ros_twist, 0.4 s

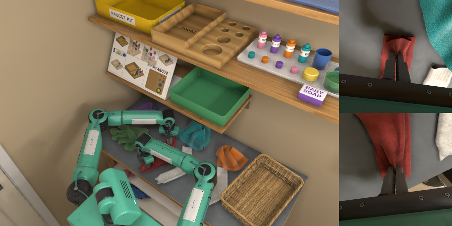R 455 228 22, -1 0 -100, -40 -92 1, 4. L 665 232 23, 0 -1 -100, 43 -90 0, 4. Base. Camera -156 -465 1362, 54 45 -71, 61 -79 -4

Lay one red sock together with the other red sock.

right_twist: {linear: {x: 0.001, y: 0.000, z: -0.004}, angular: {x: 0.00, y: 0.00, z: 0.00}}
right_gripper: {position: 0.005}
left_twist: {linear: {x: -0.001, y: -0.002, z: -0.003}, angular: {x: 0.00, y: 0.00, z: 0.00}}
left_gripper: {position: 0.005}
cmd_vel: {linear: {x: 0.000, y: 0.000}, angular: {z: 0.000}}
